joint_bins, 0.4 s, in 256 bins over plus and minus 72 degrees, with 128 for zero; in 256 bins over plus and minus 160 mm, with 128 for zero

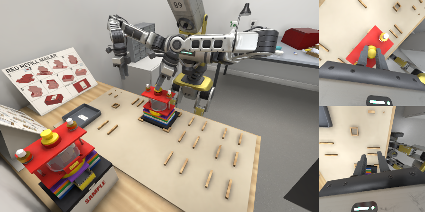R joints 139 55 -125 115 -64 86 125, 378 -248 1010, 0 0 -100, -97 -26 0, 30. L joints 121 29 -101 107 -71 63 17, 422 1 1037, 22 -37 -91, -86 -51 0, 21. Torso joints 346. Base. Camera 930 336 1398, -66 -43 -62, -52 85 -3

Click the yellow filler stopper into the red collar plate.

128 128 128 128 128 128 128 70 127 128 127 129 126 126 129 27 128 128 128 128
